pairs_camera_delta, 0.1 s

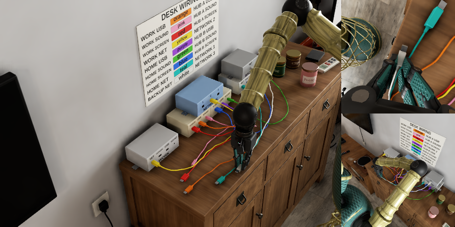R 275 186 1656, 6 79 61, -83 -30 47, 14. Camera 1211, -6 -78 -62

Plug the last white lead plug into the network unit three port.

position x=-1 y=-16 z=-7 rotation rx=+0.2 ry=+2.4 rz=+1.8 grip=-14
